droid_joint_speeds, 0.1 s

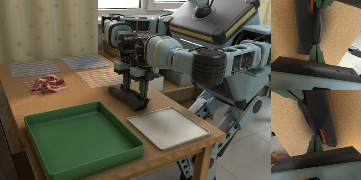R joints 126 35 -94 117 89 -86 -7, 446 -113 33, 0 2 -100, 100 -2 0, 2. L joints 125 15 -91 107 90 -90 1, 435 4 41, 0 2 -100, -100 2 0, 2. Torso joints 281. Base. Camera 1028 847 506, -50 -77 -40, -85 53 5

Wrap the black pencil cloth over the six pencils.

[0.02, 0.05, 0.03, 0.20, 0.02, -0.03, 0.15, 0.95, 0.04, 0.02, 0.05, 0.17, 0.05, -0.04, 0.15, 0.96, 0.000, 0.000, 0.000, 0.00]
